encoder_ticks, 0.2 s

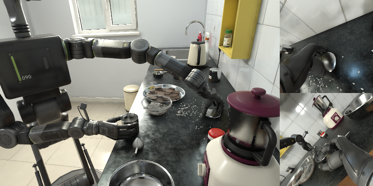R joints 17 -8 -52 83 -164 13 -101, 399 278 970, -3 100 -9, 100 3 0, 68, tips 15 6 125, 21 89 126, 4 89 125, -12 90 122, -28 89 109. L joints 86 50 -118 37 -105 55 -102, 546 659 925, 0 0 -100, -26 -96 0, 91, tips 15 6 125, 21 -100 125, 4 -100 125, -13 -100 122, -27 -97 106. Torso joints 369. Camera 980 -40 1410, -76 50 -42, 57 82 -6
2243,1959,1459,2989,186,2198,901,68,15,6,125,21,89,126,4,89,125,-12,90,122,-28,89,109,3021,2614,707,2472,852,2671,885,91,15,6,125,21,-100,125,4,-100,125,-13,-100,122,-27,-97,106,369

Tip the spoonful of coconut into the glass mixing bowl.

2244,1959,1458,2988,187,2197,901,54,16,28,123,21,77,126,4,83,125,-12,86,122,-28,90,109,3021,2613,708,2472,853,2671,884,92,15,6,125,21,-100,125,4,-100,125,-13,-101,122,-28,-99,104,369
